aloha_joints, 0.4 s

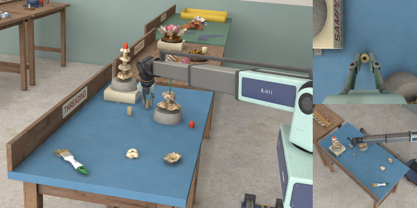R joints 47 81 249 249 -18 -62 -134, 697 -793 30, 2 -43 -90, -100 -5 0, 20. Torso joints 696. Base. Camera 300 1162 730, 17 -93 -33, -98 -20 7
[0.824, 1.413, 0.249, 0.249, -0.320, -1.082, -2.346, 0.21, 0.696, 0.000, 0.000, 0.000]

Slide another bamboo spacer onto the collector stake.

[0.828, 1.509, 0.239, 0.239, -0.302, -1.169, -2.392, 0.12, 0.696, 0.000, 0.000, 0.000]
